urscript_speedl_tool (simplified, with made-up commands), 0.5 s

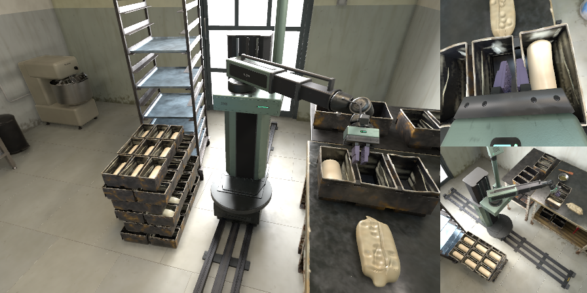R 435 499 670, -21 61 -76, -96 0 27, 14. Camera 1484, -2 54 84, 100 3 0

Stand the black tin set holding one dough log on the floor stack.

speedl(in_tool([-0.020, 0.006, 0.014, 0.00, -0.19, 0.01]), a=5)
rq_move(255)
